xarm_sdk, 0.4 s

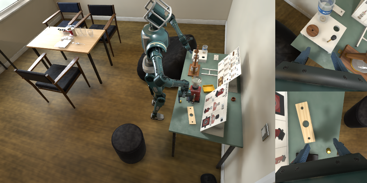R 304 -452 852, 2 -21 -98, -100 -8 0, 78. L 420 301 863, 49 9 -86, 20 -98 1, 70. Base. Camera 149 -1460 2224, -17 63 -76, 99 11 -13
right.set_servo_cartesian([303.7, -451.7, 852.2, -179.8, -12.2, -85.5])
right.set_gripper_position(601)
left.set_servo_cartesian([419.6, 301.2, 862.6, 179.7, -30.1, 11.5])
left.set_gripper_position(544)
base.move(0.0, 0.0, 0.0)

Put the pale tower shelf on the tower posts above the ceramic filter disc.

right.set_servo_cartesian([334.1, -515.0, 818.4, -180.2, -12.1, -87.6])
left.set_servo_cartesian([419.9, 301.2, 862.3, 179.7, -30.1, 11.5])
